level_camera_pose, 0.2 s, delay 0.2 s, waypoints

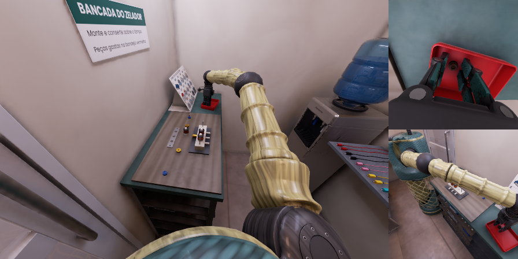R 110 517 1017, -1 100 1, 44 0 90, 32. Head -34 38. Camera 544, 0 62 79, 100 0 0
R528629504499600501544500590032 E500500

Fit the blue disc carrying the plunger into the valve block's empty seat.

R528619502499600501544500590032
